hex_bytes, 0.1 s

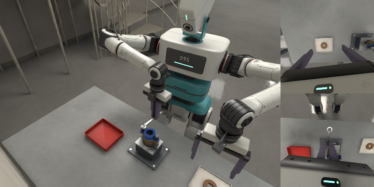R 78 655 632, 1 100 -1, 72 -1 -69, 12. L 261 607 345, 0 100 0, -85 0 53, 128. Base. Camera 1671, 0 63 78, 100 -1 0

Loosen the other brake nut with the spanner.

7F47C48007FF80076AFFD800800800800800800000800800800
